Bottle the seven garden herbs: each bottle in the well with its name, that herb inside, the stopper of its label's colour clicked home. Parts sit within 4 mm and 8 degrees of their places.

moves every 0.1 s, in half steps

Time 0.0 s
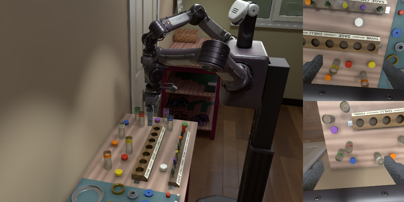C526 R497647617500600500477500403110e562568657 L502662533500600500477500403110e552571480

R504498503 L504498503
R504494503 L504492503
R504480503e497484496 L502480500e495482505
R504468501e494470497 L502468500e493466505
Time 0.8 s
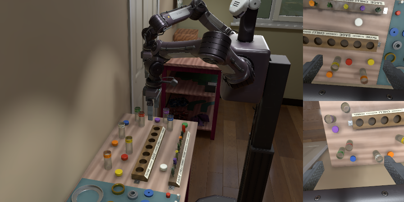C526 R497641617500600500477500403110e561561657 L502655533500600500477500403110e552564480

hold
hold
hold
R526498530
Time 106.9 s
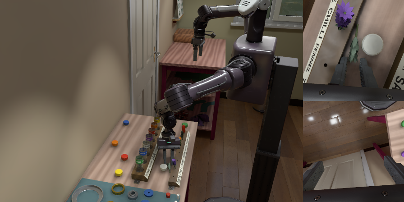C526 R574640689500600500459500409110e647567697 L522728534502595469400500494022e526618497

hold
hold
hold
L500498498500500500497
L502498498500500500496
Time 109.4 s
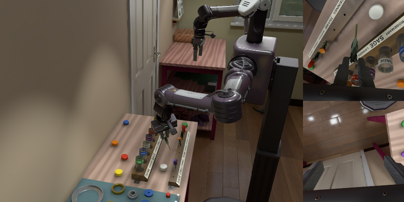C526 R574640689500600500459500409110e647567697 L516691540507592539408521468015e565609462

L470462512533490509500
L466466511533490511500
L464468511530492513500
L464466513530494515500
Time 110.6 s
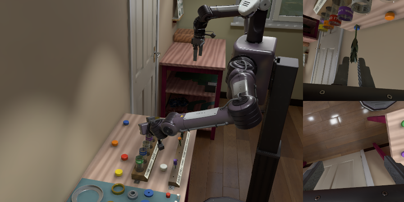C526 R573640689500600500459500409110e647567697 L493679547471540587406505466015e576612458

L502524500517496519500e469494507
L504510501
hold
hold
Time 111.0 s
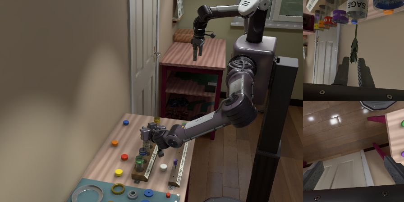C526 R573640689500600500459500409110e647567697 L493683547467531589406500465015e573611459

hold
hold
L502514498
L502532498500500502500e464494509
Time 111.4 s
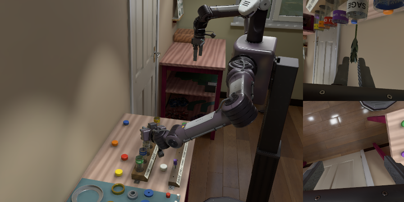C526 R574640689500600500459500409110e647567697 L493684547466531589407500464015e572611459

L504538499e451494515
L502540498
L504540501
L504536501
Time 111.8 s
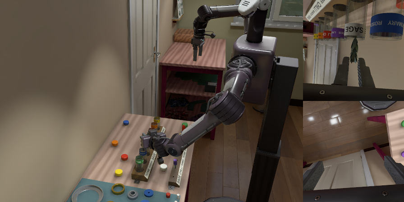C526 R573640689500600500459500409110e647567697 L493693546466531589406500465015e562610463

L504534501
L502528500
L502514500
hold
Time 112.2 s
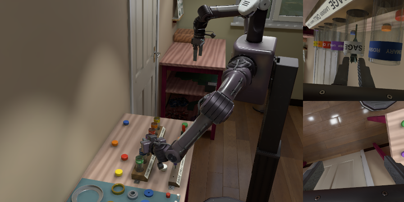C526 R573640689500600500459500409110e647567697 L494699546466531589406500465015e555612466

hold
hold
L502498500
L502498500500500500515
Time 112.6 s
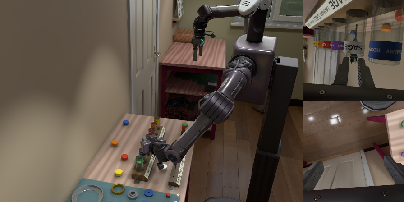C526 R574640689500600500459500409110e647567697 L494699546466531589407500464015e555612466

hold
L502498500
hold
hold
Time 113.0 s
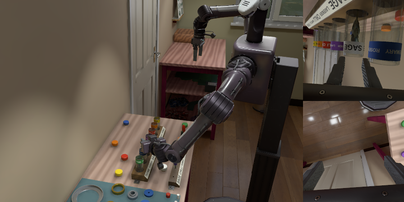C526 R573640689500600500459500409110e647567697 L493699546466531589407500464030e555612466

hold
L509494495494498497500
L522486485487496492500
L536486475482494487500e576482465
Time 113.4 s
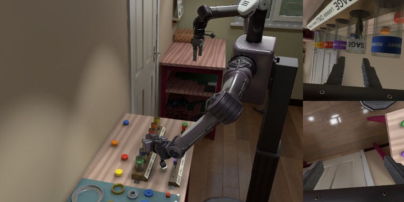C526 R573640689500600500459500409110e647567697 L496698544465538586407501462030e562610463

L547496467476492484500e569476472
Re496496497 L550504463472492482500e561472481
L548508465473492480500
L548510465473492480500
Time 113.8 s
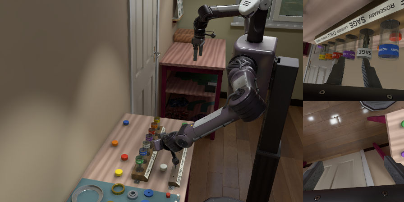C526 R574640689500600500459500409110e647566697 L506698537467556576410506456030e577605458

L548510465472492482500
L550508463472492482500
L550508461473492480500
L550508463473492480500
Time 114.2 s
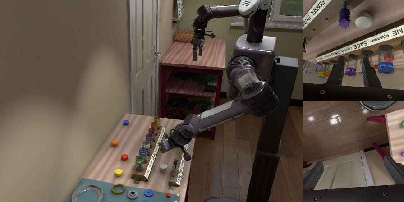C526 R573640689500600500459500409110e647566697 L517701527473577557415509448030e586599457

L550508463472492482500
L548510463472492482500e516492500
L546510464474492482500
L534506477482496487500
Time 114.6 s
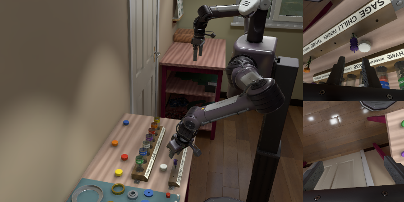C526 R573640689500600500459500409110e647566697 L527703519481590539420509441030e590597457

L518504489491498495500
hold
hold
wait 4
L504500503
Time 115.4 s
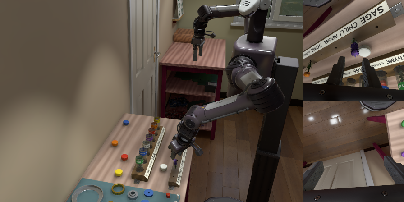C526 R573640689500600500459500409110e647566697 L528703519482591537420508441030e590596457

hold
hold
hold
L502514500502500498500
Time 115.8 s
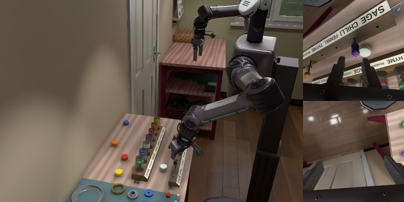C526 R573640689500600500459500409110e647566697 L529704519482591537420508441030e590596457

L502530500505500497500
L502532500
L502526500
L504512503
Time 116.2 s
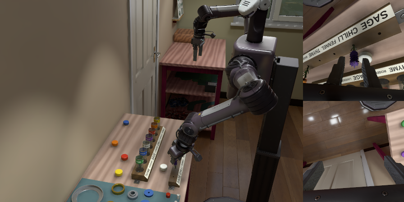C526 R573640689500600500459500409110e647566697 L529711519484591539420511441030e585598457

L504502501
hold
hold
L502498500500500500497
L502498500500500500496
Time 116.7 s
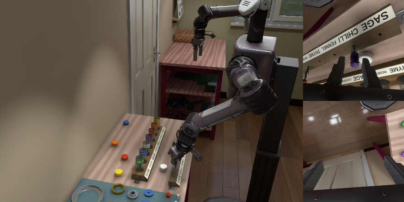C526 R574640689500600500459500409110e647566697 L529711519484591539420511441030e585598457

hold
hold
L502498500500500500497
hold
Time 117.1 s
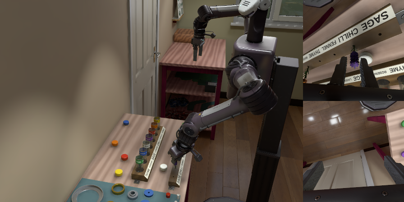C526 R573640689500600500459500409110e647566697 L529711519484591539420511441023e585598457

L502500500500500500497
hold
L502498500500500500497
L502498500
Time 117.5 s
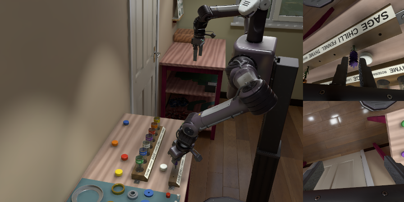C526 R573640689500600500459500409110e647566697 L529711519484591539420511441018e585598457

L502494500
L500468498500500502500
L494442501500500502497
L480434523496500501496
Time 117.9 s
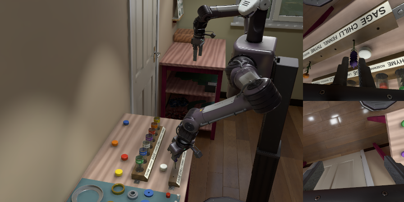C526 R573640689500600500459500409110e647566697 L528704519483591539420510441016e589596457

L464438551494500501500e470520500
L451448570493500503500e441534501
L446456575493500503500
L447458573494500501500
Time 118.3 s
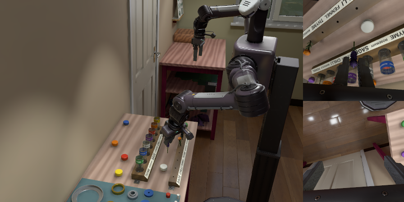C526 R573641689500600500459500409110e647566697 L518692533482592534420506440015e578602458

L449456573495500503500
L451456574495500503500
L451456574493500503500
L451466574493500503500
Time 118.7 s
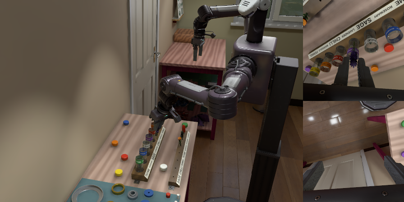C526 R573640689500600500459500409110e647566697 L506683549480593530420502440015e556608465

L453480570495500503500
L466504550495500503500
L484524526
L497520508
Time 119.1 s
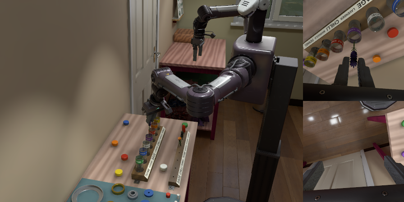C526 R573641690500600500459500409110e647566697 L498683561479594527420499440015e543611475

hold
hold
hold
L500522500496500497500
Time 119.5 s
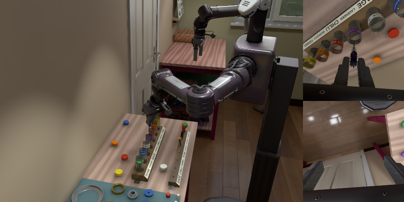C526 R574640689500600500459500409110e647566697 L498684561478594527420499440015e543611475

L500546500497500495500e483504518
L502556500498500498500e491508509
L500552498
L505548497500500500500
